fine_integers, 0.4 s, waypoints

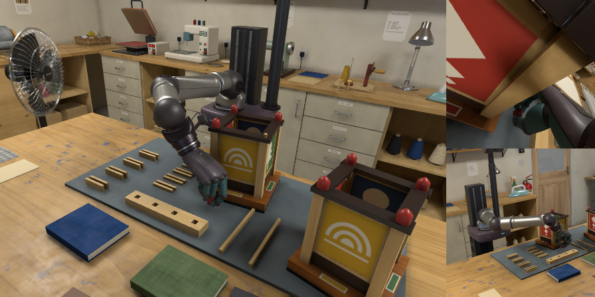R 647 281 43, 0 0 -100, 0 100 0, 13, tips 15 32 125, 24 59 126, 6 60 126, -10 42 58, -22 41 53. Base. Camera 1188 607 493, -79 -44 -44, -50 86 5
64697,28062,4330,36,-31388,-39,1259,1524,3165,12479,2364,5892,12560,608,5958,12579,-1032,4156,5816,-2164,4076,5279,0,0,0

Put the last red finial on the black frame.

63099,29963,14902,-311,-31381,-18,27,1525,3917,12275,2302,5456,12375,649,5451,12387,-1055,4176,5800,-2113,4036,5293,-23,18,-1
